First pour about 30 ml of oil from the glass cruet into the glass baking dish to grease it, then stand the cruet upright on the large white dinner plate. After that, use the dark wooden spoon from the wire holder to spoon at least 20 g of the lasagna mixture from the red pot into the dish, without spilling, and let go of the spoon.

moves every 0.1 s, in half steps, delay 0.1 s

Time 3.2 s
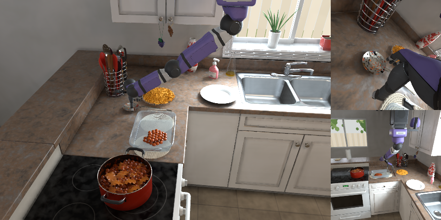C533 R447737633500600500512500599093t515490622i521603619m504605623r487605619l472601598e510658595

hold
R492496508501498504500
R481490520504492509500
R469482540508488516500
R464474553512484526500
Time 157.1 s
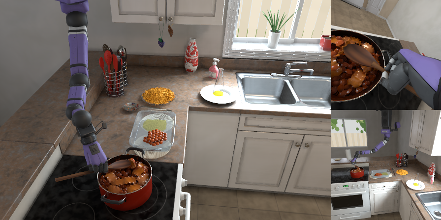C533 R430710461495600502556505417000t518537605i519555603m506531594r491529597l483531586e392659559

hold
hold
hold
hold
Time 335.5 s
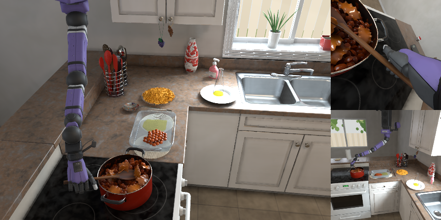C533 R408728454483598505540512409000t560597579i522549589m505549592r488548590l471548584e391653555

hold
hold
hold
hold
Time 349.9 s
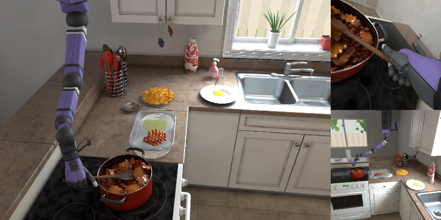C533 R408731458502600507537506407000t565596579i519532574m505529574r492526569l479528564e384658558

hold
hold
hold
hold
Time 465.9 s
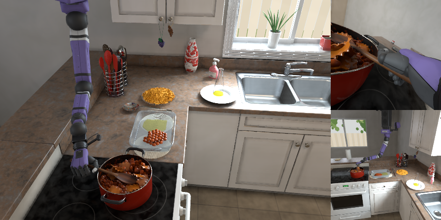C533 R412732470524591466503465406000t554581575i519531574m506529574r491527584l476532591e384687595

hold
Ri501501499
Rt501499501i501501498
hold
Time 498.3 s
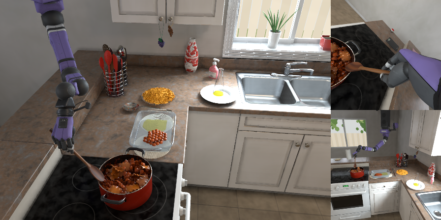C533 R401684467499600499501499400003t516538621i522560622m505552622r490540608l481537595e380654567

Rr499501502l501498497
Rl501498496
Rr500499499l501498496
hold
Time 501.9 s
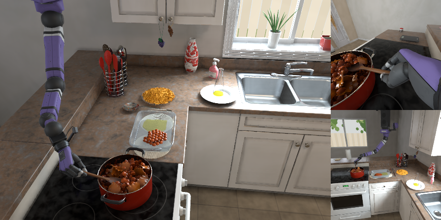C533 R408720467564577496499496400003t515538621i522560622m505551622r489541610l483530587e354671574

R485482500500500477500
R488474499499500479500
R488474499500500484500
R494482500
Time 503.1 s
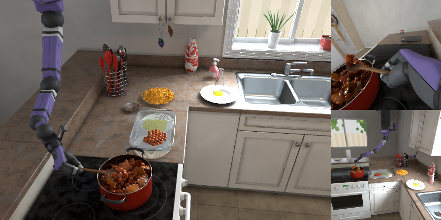C533 R405715467578563495498495400002t515538621i522560622m505551622r489541610l483530587e348671574

hold
hold
R500500498
hold
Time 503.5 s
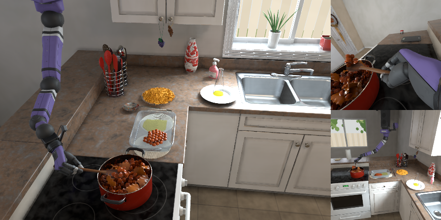C533 R405714467578563495498495400002t515538621i522560622m505551622r489541610l483530587e348671574

hold
hold
hold
hold
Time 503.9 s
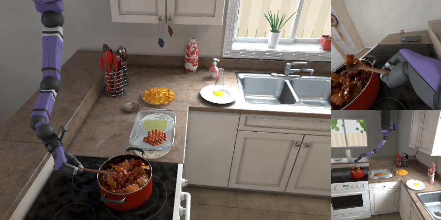C533 R405714466578563495498495400002t515538621i522560622m505551622r489541610l483530587e348670573

hold
hold
hold
hold
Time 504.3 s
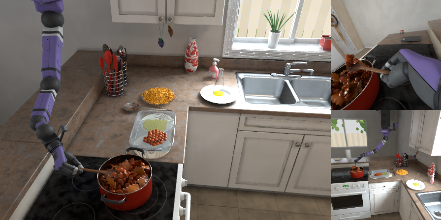C533 R405714466578563495498495400002t515538621i522560622m505551622r489541610l483530587e348670573

hold
hold
hold
hold
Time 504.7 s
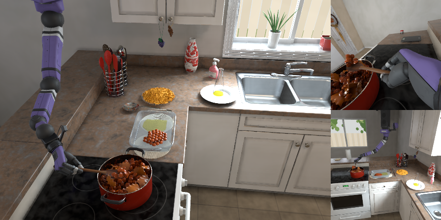C533 R405714466578563495498495400002t515538621i522560622m505551622r489541610l483530587e348670573

hold
hold
hold
hold
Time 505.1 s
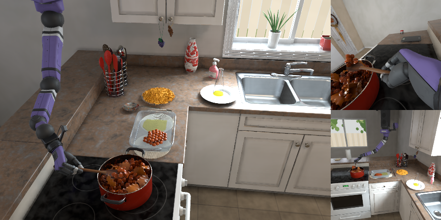C533 R405714466578563495498495400002t515538621i522560622m505551622r489541610l483530587e348670573

hold
hold
hold
hold
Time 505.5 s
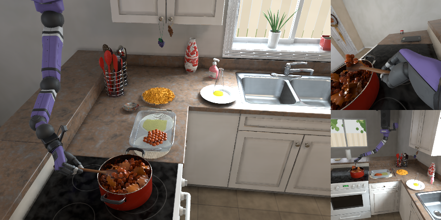C533 R405714466578563495498495400002t515538621i522560622m505551622r489541610l483530587e348670573

hold
hold
hold
hold
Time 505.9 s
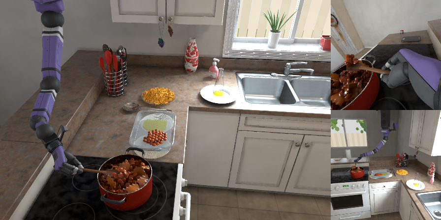C533 R405714466578563495498495400002t515538621i522560622m505551622r489541610l483530587e348670573

hold
hold
hold
hold
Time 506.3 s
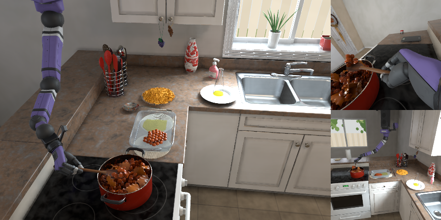C533 R405714466578563495498495400002t515538621i522560622m505551622r489541610l483530587e348670573

hold
hold
hold
hold
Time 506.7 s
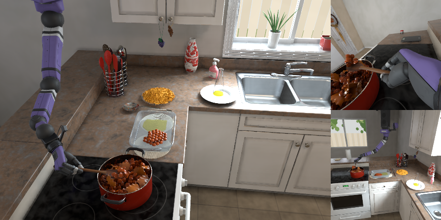C533 R405714466578563495498495400002t515538621i522560622m505551622r489541610l483530587e348670573

hold
hold
hold
hold
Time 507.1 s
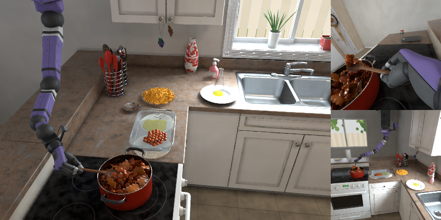C533 R405714466578563495498495400002t515538621i522560622m505551622r489541610l483530587e348670573

R501492504497498497500
R501486511495498497500
R501482513493498494500
R503484513493498494500
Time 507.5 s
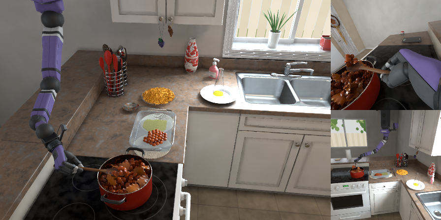C533 R405713467578562495499493400002t515538621i522560622m505551622r489541610l483530587e348671575

R503482511493498494500
R505480512493498496500
R505480512493498496500
R505478512494498499500
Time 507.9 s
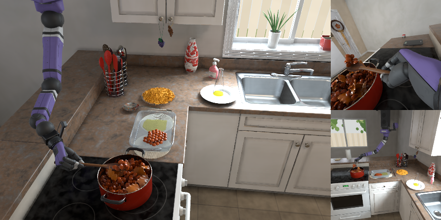C533 R406709470580559493500488401002t515538621i522560622m505551622r489541610l483530587e348674578

R505478512494498499500
R507478512494498499500
R507480512
R507480512496498499500
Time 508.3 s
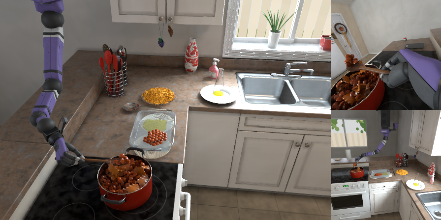C533 R407705472581558491501484401002t515538621i522560622m505551622r489541610l483530587e348677581

R508480510494498499500
R508482510
R505488505
hold
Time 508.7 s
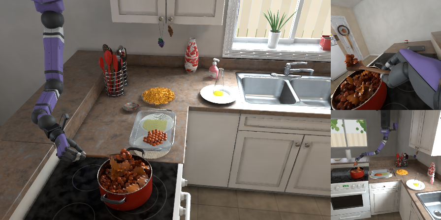C533 R409701474581557490502481402002t515538621i522560622m505551622r489541610l483530587e348679583

hold
hold
hold
hold
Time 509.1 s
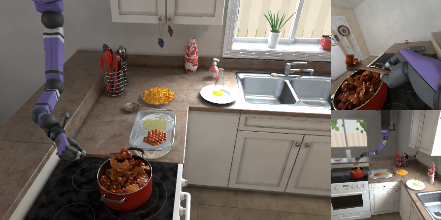C533 R409701475581557491502481402002t515538621i522560622m505551622r489541610l483530587e348679584

hold
hold
hold
hold
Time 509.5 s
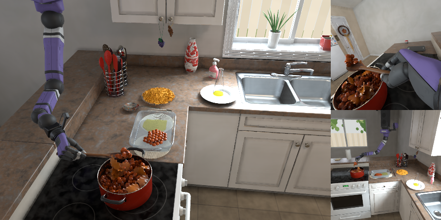C533 R409701475582557491502481402002t515538621i522560622m505551622r489541610l483530587e348679584

hold
hold
hold
hold
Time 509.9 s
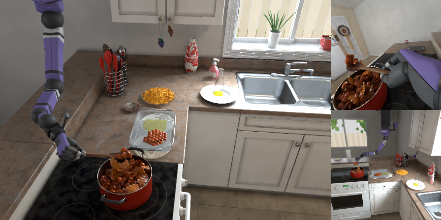C533 R409701475581557491502481402002t515538621i522560622m505551622r489541610l483530587e348679584

R507500520
R512500542
R519502563500498500500
R519500565
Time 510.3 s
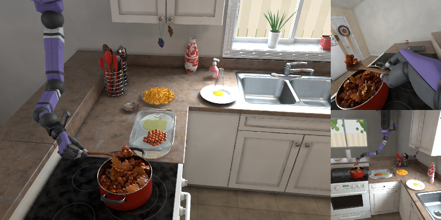C533 R410701479581557491502481402002t515538621i522560622m505551622r489541610l483530587e349681587

R520502567
R522502569
R522500567499498498500
R522502569
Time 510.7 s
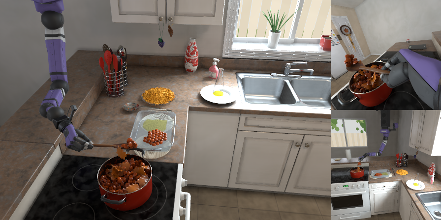C533 R414701492581557491503481402003t515538621i522560622m505551622r489541610l483530587e349688600

R520504567
R522504569500498500500
R522506567
R522510567
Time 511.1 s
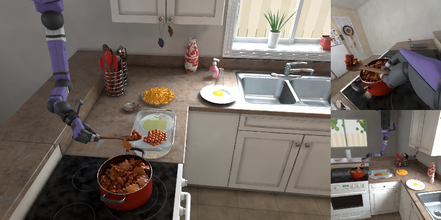C533 R418702506582557491503480402002t515538621i522560622m505551622r489541610l483530587e350692612

R523514565
R523514565
R523516565500498500500
R521520565
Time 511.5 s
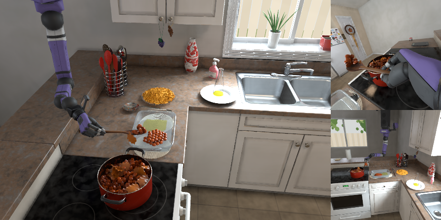C533 R423704519582557492504480402002t515538621i522560622m505551622r489541610l483530587e349694625

R521522565498498501500
R523524565
R521524563
R521524563500500500500
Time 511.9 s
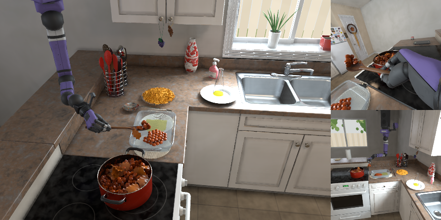C533 R427708533581558492505479402002t515538621i522560622m505551622r489541610l483530587e346695636

R521524563500500502500
R524524562
R521526563
R521524563500498502500
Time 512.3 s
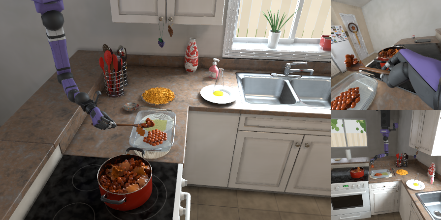C533 R431713545581559492505479402002t515538621i522560622m505551622r489541610l483530587e341695646

R521522565497498503500
R523520564495498505500
R522518561489498510500
R520512552484496515500
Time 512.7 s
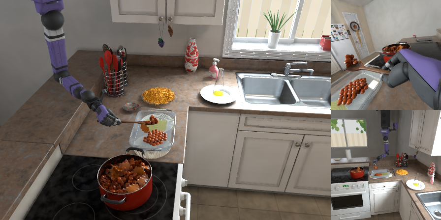C533 R436718559579560492507477403002t515538621i522560622m505551622r489541610l483530587e334693650

R515502539479496519500
R510494525476496521500
R510488517474494522500
R511488515474494522500
